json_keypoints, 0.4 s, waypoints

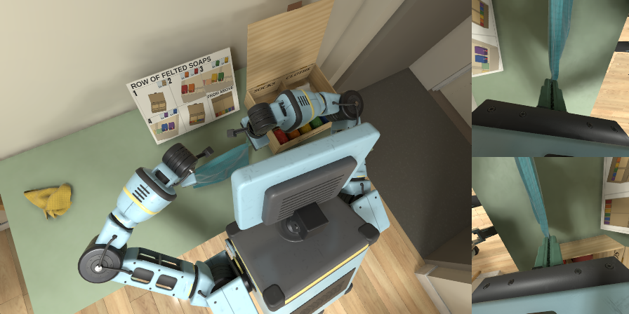R 443 -61 1039, 4 -1 -100, 100 -1 4, 2. L 439 193 1041, 7 -3 -100, -98 17 -7, 2. Base. Camera 225 214 1868, 22 -23 -95, -48 -87 10
{"right": {"points": [438.2, -60.0, 1159.0, 431.6, -60.6, 1038.7, 454.0, -60.9, 1039.5]}, "left": {"points": [430.6, 196.8, 1161.0, 427.9, 194.9, 1040.5, 449.8, 191.1, 1042.1]}, "base": [0.0, 0.0, 0.000]}

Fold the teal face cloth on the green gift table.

{"right": {"points": [472.8, -59.7, 1138.9, 465.7, -60.2, 1018.6, 489.3, -60.5, 1019.5]}, "left": {"points": [466.9, 197.4, 1140.9, 463.8, 195.6, 1020.4, 486.9, 191.6, 1022.1]}, "base": [0.0, -0.1, 0.000]}
